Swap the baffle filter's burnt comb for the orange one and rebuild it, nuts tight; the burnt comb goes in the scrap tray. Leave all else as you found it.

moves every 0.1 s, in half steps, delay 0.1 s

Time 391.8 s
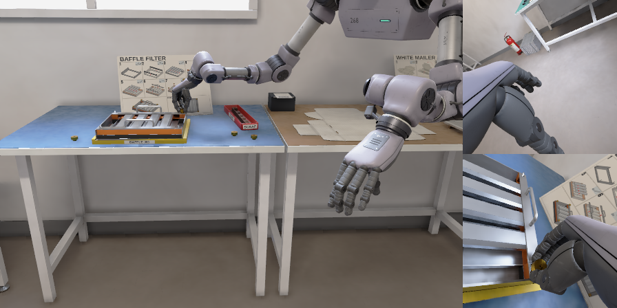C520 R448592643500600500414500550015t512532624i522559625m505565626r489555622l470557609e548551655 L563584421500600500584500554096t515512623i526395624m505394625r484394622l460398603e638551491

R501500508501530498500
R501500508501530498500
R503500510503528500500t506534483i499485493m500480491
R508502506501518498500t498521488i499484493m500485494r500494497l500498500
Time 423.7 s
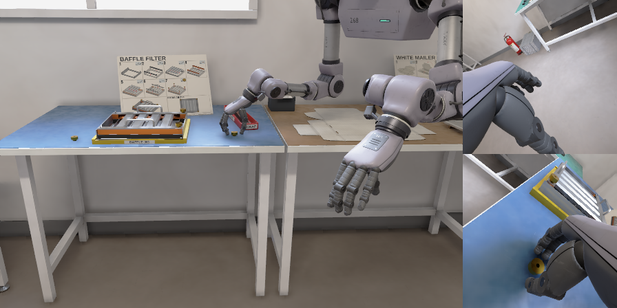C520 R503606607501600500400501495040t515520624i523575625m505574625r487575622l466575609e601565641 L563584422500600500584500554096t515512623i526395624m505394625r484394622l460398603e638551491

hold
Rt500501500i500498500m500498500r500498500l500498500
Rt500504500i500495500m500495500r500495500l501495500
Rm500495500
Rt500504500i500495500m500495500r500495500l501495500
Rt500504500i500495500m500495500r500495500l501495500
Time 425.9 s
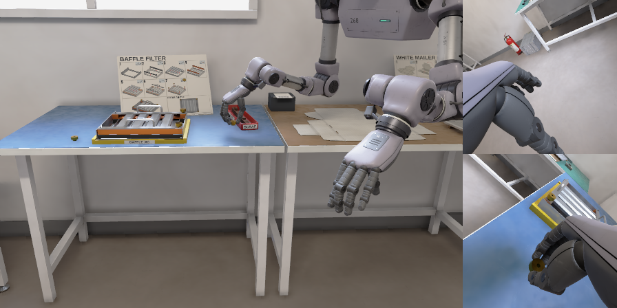C520 R501594607500600500402500480017t515530624i522562626m505562626r488556622l470557609e596565646 L563584422500600500584500554096t515512623i526395624m505394625r484394622l460398603e638551491

R470466493500464500500
R466470492498464499500
R463476492498464499500
R462480491500464500500
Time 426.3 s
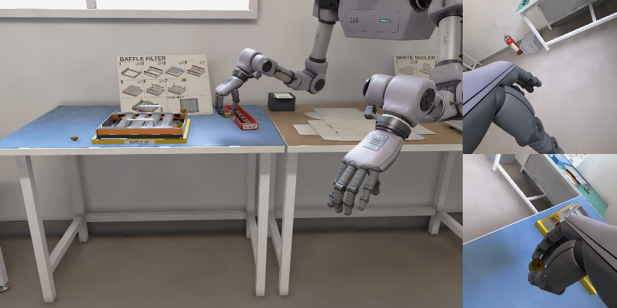C520 R495586605500600500410500455017t515530624i522562626m505562626r488556622l470557609e583563655 L563584422500600500584500554096t515512623i526395624m505394625r484394622l460398603e638551491

R462484491500464500500
R462486491498466499500
R462488491498466499500
R462488491499466502500
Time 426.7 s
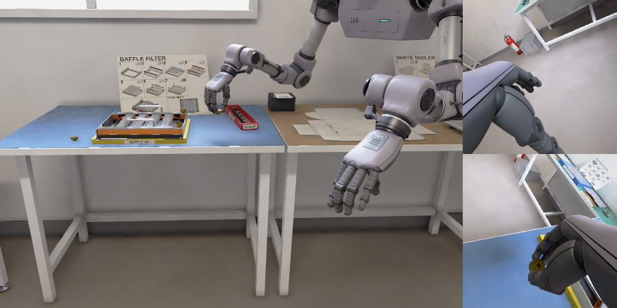C520 R487583603501600501425501434017t515530624i522562626m505562626r488556622l470557609e569558662 L563584422500600500584500554096t515512623i526395624m505394625r484394622l460398603e638551491

R460490490499464502500
R460492490500464500500
R460494490500464500500
R460494490498466499500
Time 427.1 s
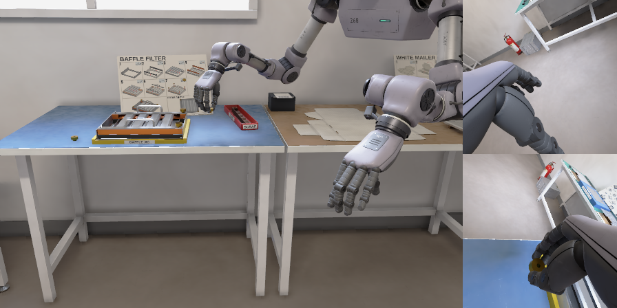C520 R479581601500600501445501417017t515530624i522562626m505562626r488556622l470557609e557553662 L563584422500600500584500554096t515512623i526395624m505394625r484394622l460398603e638551491

R457494490498466499500
R457494490500464500500
R456496489500464500500
R456498489500466500500
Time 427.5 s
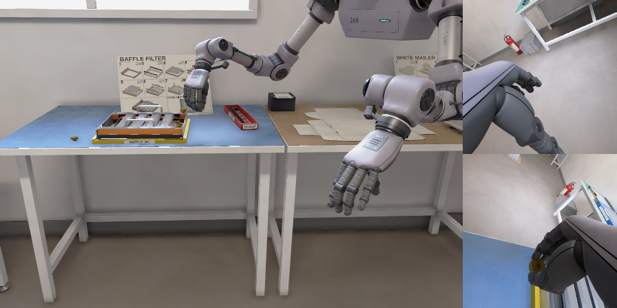C520 R470580599501600500468501405017t515530624i522562626m505562626r488556622l470557609e546549656 L563584422500600500584500554096t515512623i526395624m505394625r484394622l460398603e638551491

R451498488499464502500
R452498487499466502500
R456498489500470500500
R464500491502476501500
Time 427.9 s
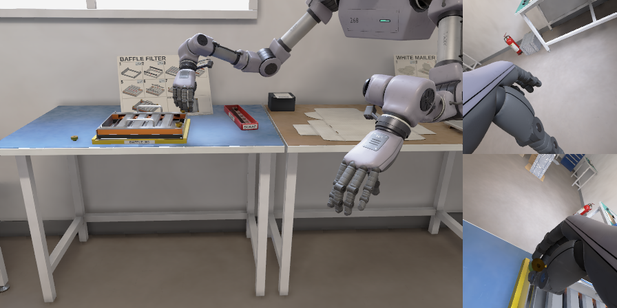C520 R460579597500600500493500400017t515530624i522562626m505562626r488556622l470557609e534543645 L563584422500600500584500554096t515512623i526395624m505394625r484394622l460398603e638551491

R481500496502488501500
hold
R500500500
hold
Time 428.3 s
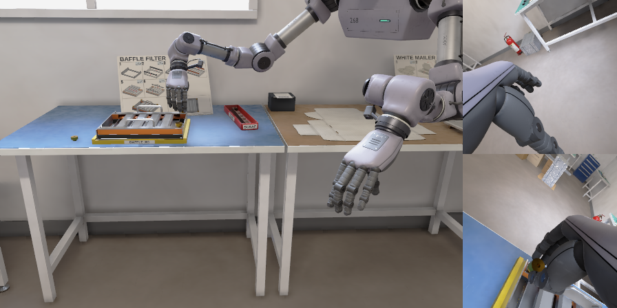C520 R455579596500600500505500400017t515530624i522562626m505562626r488556622l470557609e529538638 L563584422500600500584500554096t515512623i526395624m505394625r484394622l460398603e638551491

hold
B506497500
B515493500
B526487500
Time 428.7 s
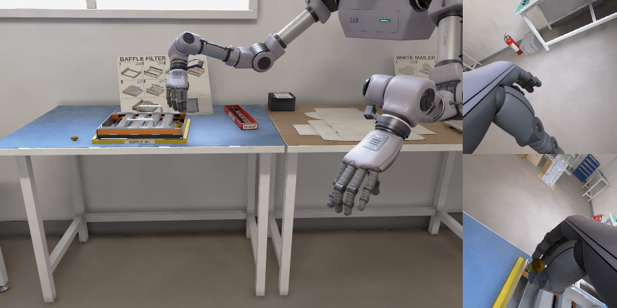C520 R455580596500600500504500400017t515530624i522562626m505562626r488556622l470557609e528538638 L562584422500600500584500554096t515512623i526395624m505394625r484394622l460398603e638551491

B536482500
B545478500
B552475500
B557472500
